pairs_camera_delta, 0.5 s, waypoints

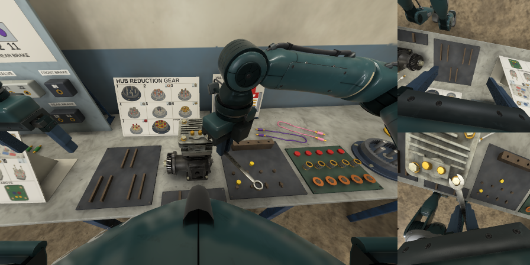R 65 44 353, 0 70 72, 83 -41 39, 10. L -357 33 307, 0 70 72, -100 0 0, 110. Base. Head 0 46. Camera 1322, 0 -70 -72

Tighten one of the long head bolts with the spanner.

R: position x=-9 y=+4 z=-3 rotation rx=+0.0 ry=+6.8 rz=+7.1 grip=-10 | L: position x=+0 y=+0 z=+0 | base forward=+0 left=+0 turn_left=+0.0 | head pan=-0.1 tilt=-0.1
